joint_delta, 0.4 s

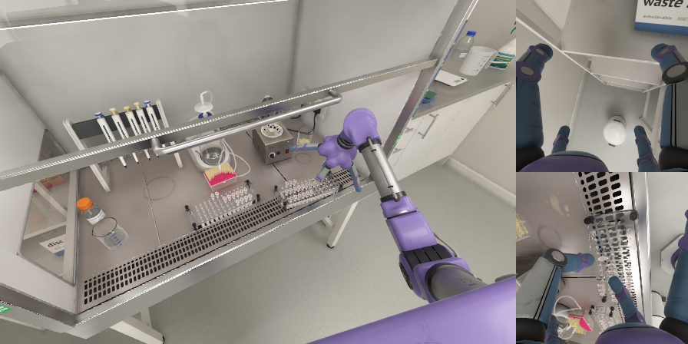R joints 22 28 93 75 -121 -90, 638 -416 101, 27 9 -96, -68 72 -12, 42, tips 0 -31 179, 146 0 157, 0 31 179, -146 0 157. L joints 13 103 88 -130 91 -51, 548 781 493, 42 43 -80, 87 -43 23, 195, tips 0 110 179, 110 0 179, 0 -110 179, -110 0 179. Camera 98 -20 731, 68 -17 -72, -24 -97 0

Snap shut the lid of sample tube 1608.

R507500484512496455499m500500501r500500500 L501499500499501499500
